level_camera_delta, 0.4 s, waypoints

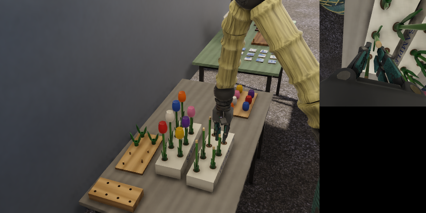R 234 900 1168, 0 100 -1, -91 0 42, 19. Base. Camera 1043, -3 53 85, 100 5 0

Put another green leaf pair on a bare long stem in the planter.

R492418502501490499500 B500500500
